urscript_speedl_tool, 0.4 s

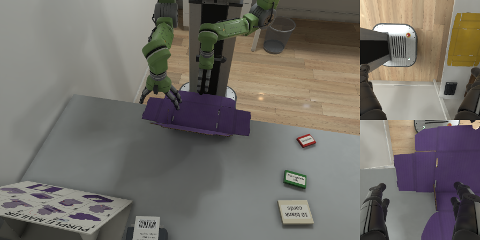R -106 748 618, -5 100 1, 98 5 -21, 126, tips 19 -78 145, 18 78 145, -18 76 145, -18 -77 145. L 99 850 851, 0 100 0, -20 0 -98, 126, tips 18 100 127, 18 -100 130, -18 -103 129, -18 102 129. Base. Camera 1643, -3 82 57, 100 3 0

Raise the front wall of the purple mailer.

speedl(in_tool([-0.001, 0.063, -0.005, -0.04, 0.02, 0.00]), a=5) # right
rq_move(11) # right
set_thumb([0.000, 0.023, 0.002]) # right
set_index([0.000, -0.020, 0.001]) # right
set_middle([0.000, -0.018, 0.000]) # right
set_ring([0.000, 0.017, 0.001]) # right
speedl(in_tool([0.000, 0.000, 0.000, 0.00, 0.00, 0.00]), a=5) # left
rq_move(0) # left
set_thumb([0.000, 0.000, 0.000]) # left
set_index([0.000, 0.000, 0.000]) # left
set_middle([0.000, 0.000, 0.000]) # left
set_ring([0.000, 0.000, 0.000]) # left
set_base([0.000, 0.000, 0.000])
